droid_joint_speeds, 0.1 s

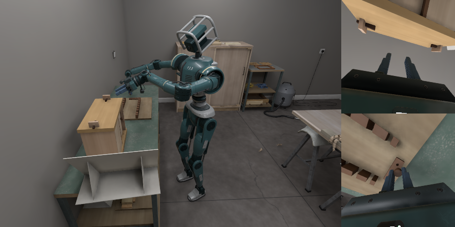R joints 54 71 -67 56 87 -74 -43, 424 -621 87, 1 -1 -100, 44 -90 1, 20. L joints 94 29 -87 102 33 -70 -104, 624 59 392, 90 -11 -42, 12 99 0, 38. Torso joints 503. Base. Camera 749 1173 840, -35 -80 -49, -92 40 0

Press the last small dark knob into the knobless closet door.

[0.04, 0.04, 0.03, 0.08, -0.02, -0.07, 0.04, 1.00, 0.00, 0.00, 0.00, 0.00, 0.00, 0.00, 0.00, 0.65, 0.000, 0.000, 0.000, 0.00]
